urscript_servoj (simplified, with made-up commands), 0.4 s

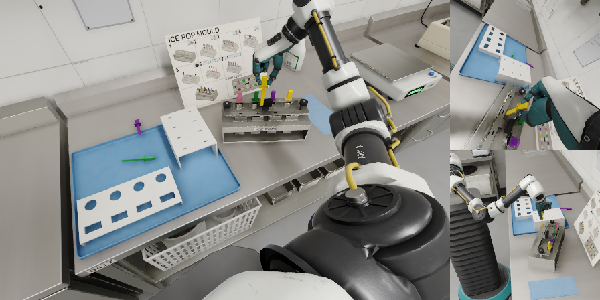R joints 39 56 80 85 -103 -52, 463 -489 1151, 1 -1 -100, 56 83 0, 5, tips 16 31 125, 16 58 126, 7 44 68, -10 42 60, -21 40 55. Torso joints 457. Base. Head -35 52. Camera 54 -50 1553, 50 -36 -79, -58 -81 0
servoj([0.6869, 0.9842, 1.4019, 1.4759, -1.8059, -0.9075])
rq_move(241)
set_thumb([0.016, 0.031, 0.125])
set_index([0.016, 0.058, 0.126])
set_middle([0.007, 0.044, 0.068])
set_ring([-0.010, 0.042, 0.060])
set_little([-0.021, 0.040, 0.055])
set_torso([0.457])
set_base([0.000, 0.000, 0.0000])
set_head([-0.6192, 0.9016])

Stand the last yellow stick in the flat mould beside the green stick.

servoj([0.6229, 0.9906, 1.4323, 1.4962, -1.7575, -0.9068])
rq_move(255)
set_thumb([0.017, 0.037, 0.124])
set_index([0.017, 0.052, 0.125])
set_base([0.000, 0.000, 0.0001])
set_head([-0.6182, 0.8989])
